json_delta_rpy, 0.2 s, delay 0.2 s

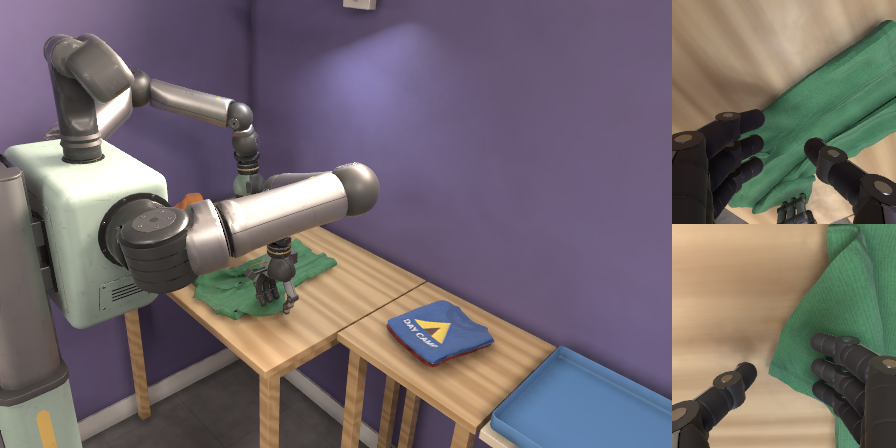R 453 -52 32, 1 2 -100, -4 100 2, 45, tips 0 -32 145, 23 30 147, 0 31 146, -23 31 146. L 559 200 137, 0 -13 -99, 79 -60 8, 33, tips 0 26 145, 23 -25 147, 0 -25 147, -23 -25 146. Base. Camera -242 -913 788, 65 63 -43, 71 -70 6

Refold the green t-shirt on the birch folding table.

{"right": {"position": {"x": -0.2, "y": 0.5, "z": 0.2}, "rotation": {"roll": 0.4, "pitch": 0.4, "yaw": 0.0}}, "left": {"position": {"x": 0.2, "y": 1.0, "z": -0.1}}}
